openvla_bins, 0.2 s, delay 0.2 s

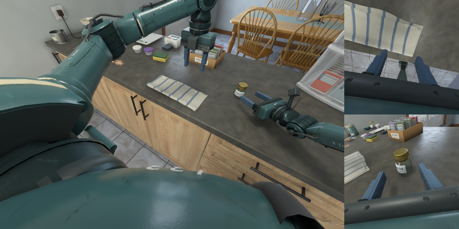R 343 -78 582, -33 -56 76, 94 -25 22, 71. L 88 -196 532, -1 66 75, 82 43 -37, 60. Camera 442, 0 -65 -76

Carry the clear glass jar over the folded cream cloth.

124 119 142 128 129 129 147 128 128 128 128 128 128 139
